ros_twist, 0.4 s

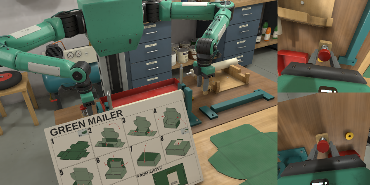R 495 -261 833, 0 0 -100, -100 0 0, 39. L 547 294 845, -1 0 -100, 100 1 -1, 39. Base. Camera 1369 -317 1420, -82 28 -51, 36 93 -8

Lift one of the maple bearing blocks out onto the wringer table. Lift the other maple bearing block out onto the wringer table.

right_twist: {linear: {x: -0.001, y: 0.000, z: -0.007}, angular: {x: 0.00, y: 0.00, z: 0.00}}
right_gripper: {position: 0.001}
left_twist: {linear: {x: -0.001, y: 0.001, z: -0.036}, angular: {x: 0.00, y: 0.00, z: 0.00}}
left_gripper: {position: 0.000}
cmd_vel: {linear: {x: 0.000, y: 0.000}, angular: {z: 0.000}}
